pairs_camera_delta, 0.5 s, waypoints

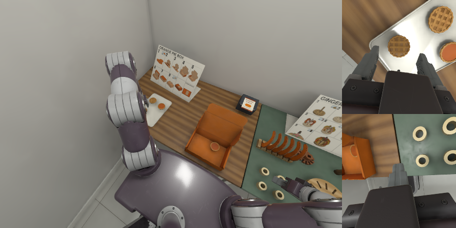R 484 305 596, -9 7 99, 82 57 3, 0. L -209 -55 921, -6 31 95, 97 -19 12, 76. Base. Camera 838, 0 -54 -84

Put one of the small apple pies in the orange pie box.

R: position x=+0 y=+0 z=+0 rotation rx=+0.0 ry=+0.0 rz=+0.0 | L: position x=+1 y=+29 z=+62 rotation rx=-0.1 ry=+0.2 rz=+0.4 grip=-2 | base forward=+0 left=+0 turn_left=+0.0
